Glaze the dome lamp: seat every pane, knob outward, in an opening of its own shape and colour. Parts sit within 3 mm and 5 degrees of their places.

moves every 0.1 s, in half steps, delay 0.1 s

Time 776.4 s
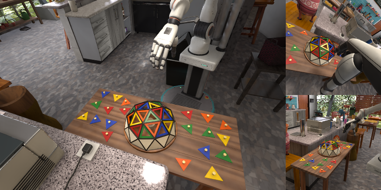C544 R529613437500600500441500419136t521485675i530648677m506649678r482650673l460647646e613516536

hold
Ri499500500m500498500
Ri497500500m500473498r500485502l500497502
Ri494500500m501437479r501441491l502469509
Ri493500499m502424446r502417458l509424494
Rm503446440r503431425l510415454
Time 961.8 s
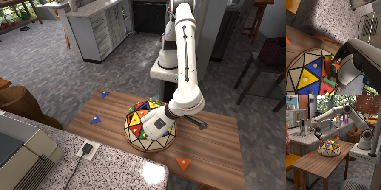C544 R505653348494580560425536444001t524549655i526580657m509563592r486560582l469559574e537542424

hold
hold
hold
R501508510499500504500
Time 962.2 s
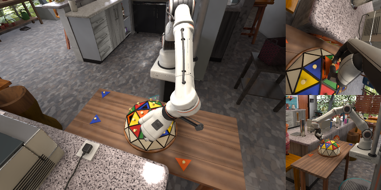C544 R503655349493580560425535444001t524549655i526580657m509563592r486560582l469559574e536542424

R499516516497500508500
R501516517497502508500
R500512514498502506500
R498510511
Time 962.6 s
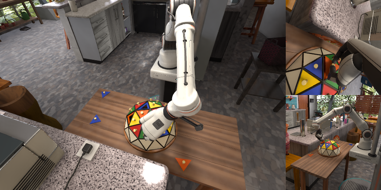C544 R503658351490580559423531444001t524549655i526580657m509563592r486560582l469559574e537541424

R497508508
R497506508
R499506509
hold
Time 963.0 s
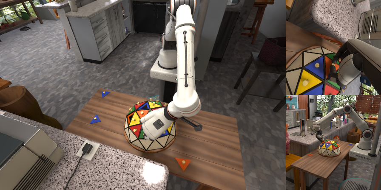C544 R503660352489580559423530444001t524549655i526580657m509563592r486560582l469559574e538541424

hold
Rt501503499i501497499
Rt500501500i500499500
Rt500499500i500501500
Rt500498500
Rt500498500i500502500
Rt500497500i499502500
Rt500495500i499508500m500499502r500499502l500499502
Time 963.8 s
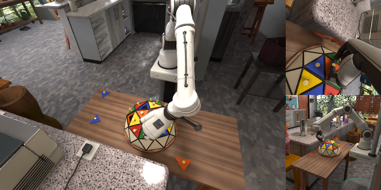C544 R503661353489580559423530444004t524547655i526582657m509563592r486560582l469559574e538541424

Rm500499507r500500504l500500504
Rt500499500m499500509r500498508l500500505
Rm499500509l500500504
R499496502t501500500i500501499m500500506r500499503l501497505
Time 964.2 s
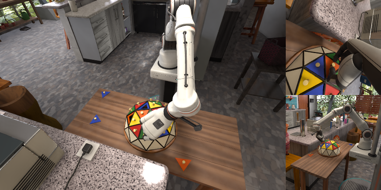C544 R503661353489580559423530444011t524544654i525589657m509562600r486559588l469558579e538541424

R499488494t500498500i499502499m500500503r500500503l501498505
R503476485m500500502r500500503l501498504
R509460472498498499500i500501500
R516448460495498497500r500499502
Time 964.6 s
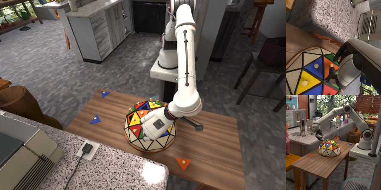C544 R504658350489580558423530444013t524542654i524591656m509562604r486558592l470555584e538541424

R537444450487494491500m500500501
R559454443479488489500
R572480445473486487500
R579510449471486486500
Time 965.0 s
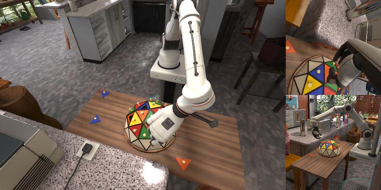C544 R513648337490587548429528435014t524542654i525591656m509562605r486557594l470555585e540539426

R577538455471484486500
R572560463468484486500
R561576473468484486500
R553584477468484486500
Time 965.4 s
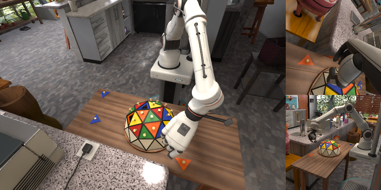C544 R530658326494596528440519423014t524542654i525592656m509562605r486557594l470555585e544538428

R541586484469486489500
R534584491471486490500
R525576498477488492500
R519568500481490492500
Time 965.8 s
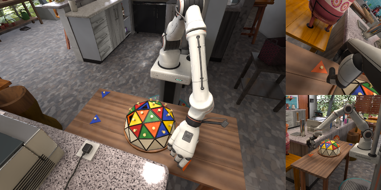C544 R538676321498600508450506414014t524542654i525592656m509562605r486557594l470555585e546540425

R512564500486494496500
R507560504492496497500
R504540505
R501514503497500498500
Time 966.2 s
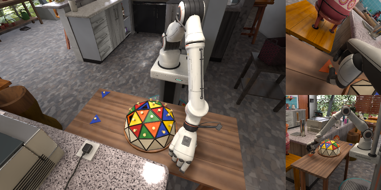C544 R541690320501600500454500411014t524542654i525592656m509562605r486557594l470555585e546546420

hold
hold
R498508503
R496518502t500503500i500497500
